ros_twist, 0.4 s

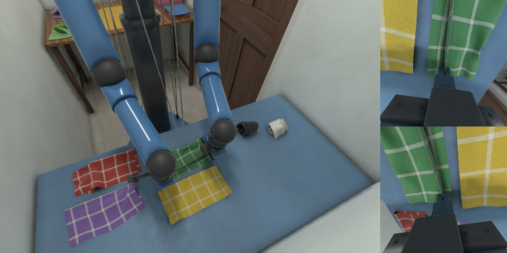R 521 -92 776, -24 -4 -97, 96 14 -24, 2. L 474 113 773, -24 -4 -97, -96 -14 24, 2. Base. Camera 801 -94 1444, -57 22 -79, 33 94 2

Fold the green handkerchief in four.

right_twist: {linear: {x: 0.000, y: 0.000, z: 0.000}, angular: {x: 0.01, y: 0.00, z: 0.00}}
right_gripper: {position: 0.019}
left_twist: {linear: {x: 0.001, y: -0.001, z: -0.001}, angular: {x: -0.01, y: 0.00, z: 0.00}}
left_gripper: {position: 0.036}
cmd_vel: {linear: {x: 0.000, y: 0.000}, angular: {z: 0.000}}
